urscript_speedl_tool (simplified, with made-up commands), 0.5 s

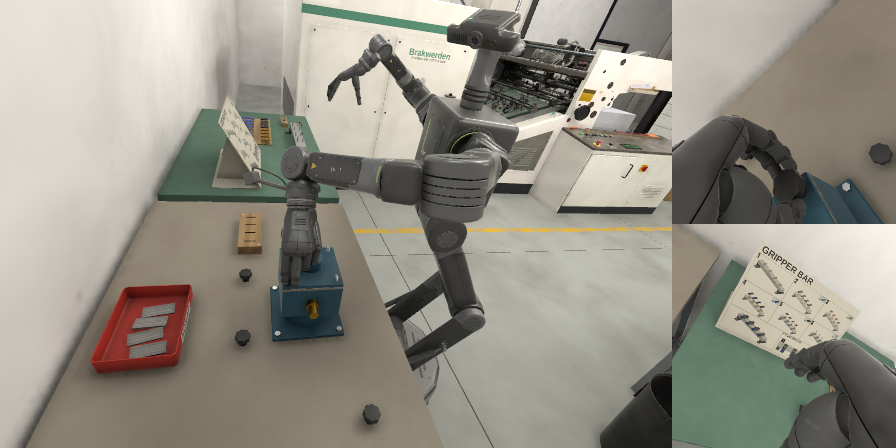R 71 275 1330, 0 100 0, -100 0 2, 96, tips 15 -12 123, 21 106 124, 4 106 125, -13 107 122, -28 104 102. L -36 460 509, 0 100 0, -11 0 99, 24, tips 16 -27 124, 24 -66 125, 6 -66 125, -10 -40 60, -21 -39 54. Base. Camera 641, 7 54 84, 99 -13 0

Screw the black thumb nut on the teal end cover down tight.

right: speedl(in_tool([0.002, -0.001, -0.001, 0.00, 0.00, 0.00]), a=5)
right: rq_move(0)
right: set_thumb([0.000, 0.000, 0.000])
right: set_index([0.000, 0.000, 0.000])
right: set_middle([0.000, 0.000, 0.000])
right: set_ring([0.000, 0.000, 0.000])
right: set_little([0.000, 0.000, 0.000])
left: speedl(in_tool([-0.003, -0.002, 0.002, -0.01, 0.00, 2.12]), a=5)
left: rq_move(230)
left: set_thumb([-0.002, 0.000, -0.001])
left: set_index([0.000, 0.000, 0.000])
left: set_middle([0.000, 0.000, 0.000])
left: set_ring([0.000, -0.003, -0.006])
left: set_little([-0.001, -0.003, -0.004])
set_base([0.000, 0.000, 0.000])
